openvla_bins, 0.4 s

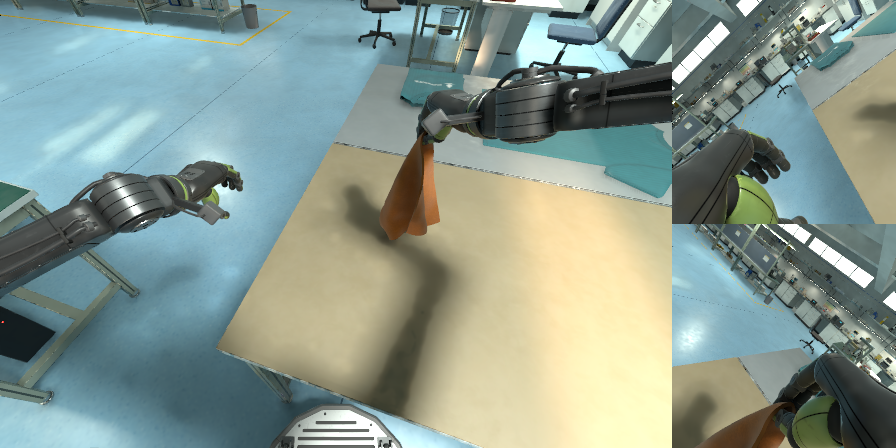R 173 -162 544, -8 33 94, -21 -93 31, 0, tips 16 48 121, 20 58 126, 4 54 124, -13 50 122, -27 53 109. L -222 -51 592, 8 35 93, -24 91 -33, 50, tips 15 -15 125, 21 -79 125, 4 -80 126, -13 -80 121, -27 -82 109. Base. Head 0 50. Camera 1439, 0 -64 -77

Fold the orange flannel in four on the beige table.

107 142 90 110 133 128 0 128 128 128 128 128 128 128 128 128 128 128 128 128 128 128 128 128 128 128 128 128 132 128 128 128 128 128 128 128 128 128 128 128 128 128 128 128 128 128 128 128 128
